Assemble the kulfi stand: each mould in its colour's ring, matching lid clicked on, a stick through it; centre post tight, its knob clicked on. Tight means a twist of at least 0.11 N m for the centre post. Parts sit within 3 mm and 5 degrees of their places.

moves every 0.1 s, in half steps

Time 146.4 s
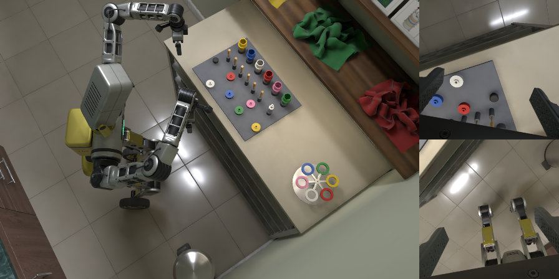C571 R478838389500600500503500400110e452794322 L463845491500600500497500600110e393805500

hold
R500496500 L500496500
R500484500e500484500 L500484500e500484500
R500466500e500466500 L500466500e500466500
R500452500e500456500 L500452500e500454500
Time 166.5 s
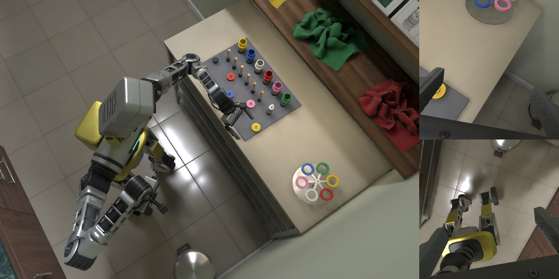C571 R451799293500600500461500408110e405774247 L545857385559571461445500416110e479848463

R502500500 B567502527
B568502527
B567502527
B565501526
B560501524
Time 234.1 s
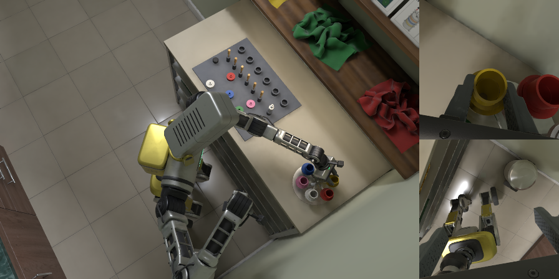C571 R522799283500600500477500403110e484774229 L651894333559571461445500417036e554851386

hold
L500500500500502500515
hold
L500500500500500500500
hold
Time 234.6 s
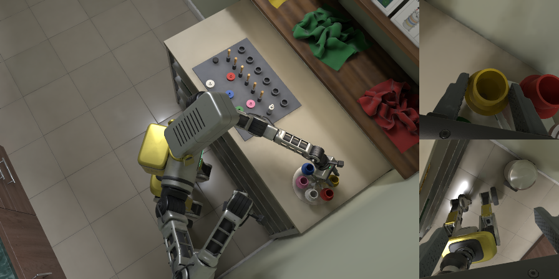C571 R522799283500600500477500403110e484774229 L651894333559571461444500417051e554851386

L500496500
L493484506
L484468515
L475464535
L467466553502498501503
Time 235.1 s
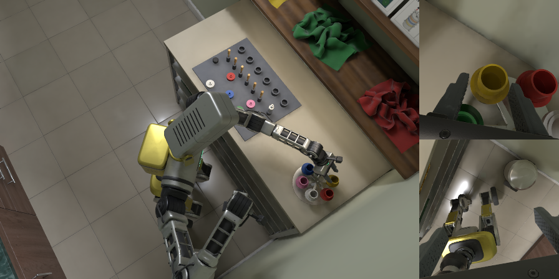C571 R522799283500600500477500403110e484774229 L647887338559571461445500417051e552854393

L457474575501498503500e473538575
L447480588
L437490592501498503500
L427494588
L422498581501498503500
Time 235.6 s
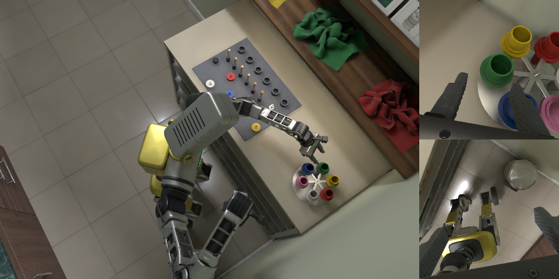C571 R522799283500600500477500403110e484774229 L630883361559572463446501416054e542864416

L417500577501498503503
L415502576500498504500
L413502575500498504504e429506580
L412506572501498503500
L411512570501498503500
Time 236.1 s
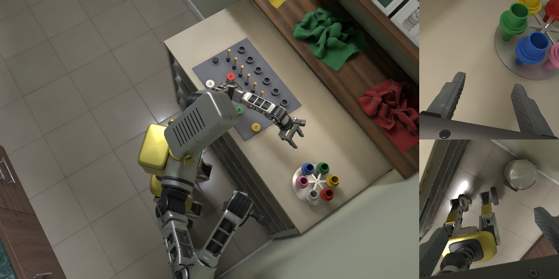C571 R522799283500600500477500403110e484774229 L607884380558573465448500415059e523867439

L410516567501498503500
L409518564501498503500
L407522561501498503500
L406528558501498503500e391468547
L407532555503498503500e386476530
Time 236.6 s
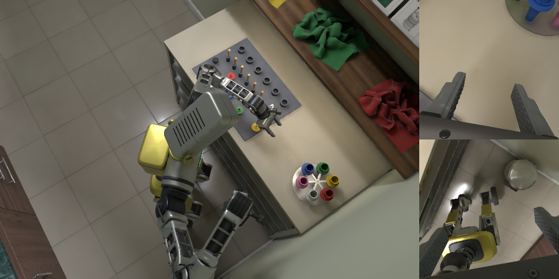C571 R522799283500600500477500403110e484774229 L582889396557575467450500414059e496859456

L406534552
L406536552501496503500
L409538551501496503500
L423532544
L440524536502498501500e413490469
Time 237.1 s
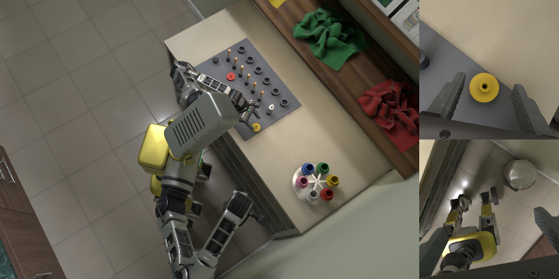C571 R522799283500600500477500403110e484774229 L559898409557576468451500413059e464852456

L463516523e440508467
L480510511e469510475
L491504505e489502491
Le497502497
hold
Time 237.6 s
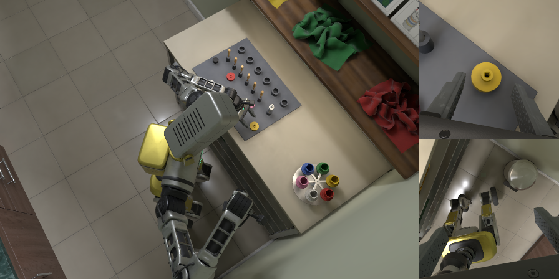C571 R522799283500600500477500403110e484774229 L555900411557576469452500412059e455853451

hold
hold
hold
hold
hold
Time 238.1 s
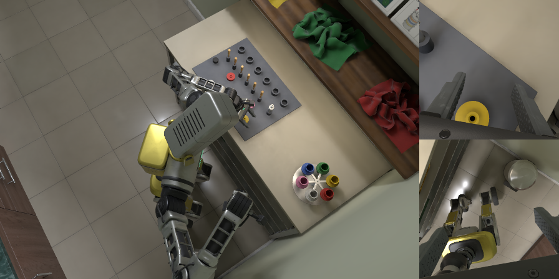C571 R522799283500600500477500403110e484774229 L555900411557576469452500412059e455853451

hold
L496502505500506500500e497492503
L490502513498514499500e491482505
L480502524496522498500e486472507
L475502531496528498500e483470508
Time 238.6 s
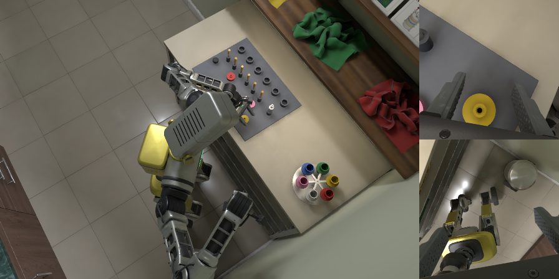C571 R522799283500600500477500403110e484774229 L552900414553575461442499419059e453849452

L474502534497534497500e486480502
L471502535497536497500e487494494
L471502535495534496500e490508489
L472502533495534496500e496516489
L476502529497528497500e504518491
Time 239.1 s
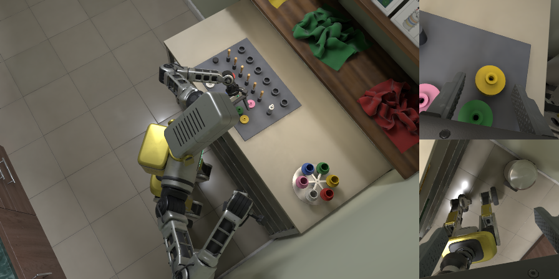C571 R522799283500600500477500403110e484774229 L544900424541572444420499441059e450849450

L484500521497522497500e505514494
L490500513498514499500e505514494
Le503514493
L497500501500502500500
hold
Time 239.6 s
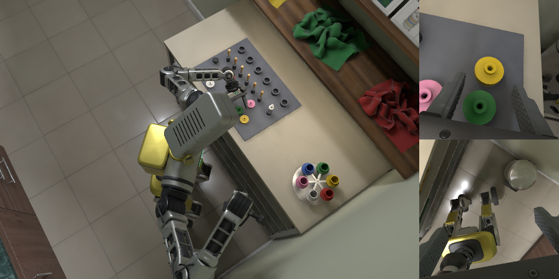C571 R522799283500600500477500403110e484774229 L542900426537571440415500448059e451852449

hold
hold
L507514490e505520489
L514528478e512540479
L518536469e517538481
L519538467
